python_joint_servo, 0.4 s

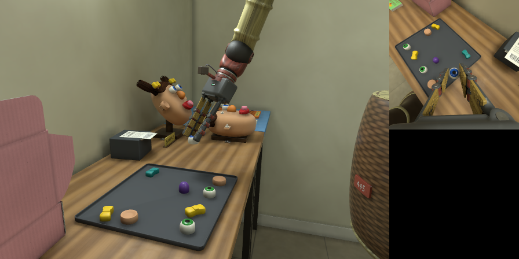R joints 41 25 41 90 71 35 41, 561 -253 132, 47 32 -82, 56 -83 0, 30. Torso joints 388. Camera 533 557 360, 3 -97 -26, -100 -4 0
arm.servo_j([0.708, 0.442, 0.709, 1.577, 1.237, 0.619, 0.722])
arm.gripper.move(0.030)
torso.move(0.388)

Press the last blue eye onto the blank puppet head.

arm.servo_j([0.881, 0.505, 0.607, 1.522, 1.065, 0.678, 0.844])
arm.gripper.move(0.020)
